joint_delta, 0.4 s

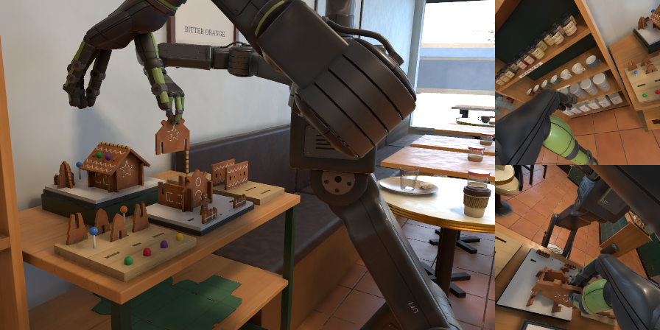R joints 101 34 -100 54 130 -115 -121, 496 -256 1077, -1 -1 -100, -86 52 0, 4, tips 15 36 125, 25 54 126, 6 55 125, -10 43 56, -22 42 51. L joints 99 101 -56 127 98 -92 28, 306 401 1188, 0 0 -100, -100 0 0, 96, tips 15 12 123, 21 -106 124, 4 -106 125, -13 -107 122, -28 -104 102. Torso joints 449. Base. Camera 11 958 1236, 20 -95 -22, -98 -21 2

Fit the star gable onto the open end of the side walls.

R443470473511452530384496t502510497i498494497m499496498r500499500l501500500 L501499502499502497500500 T498 B500500500
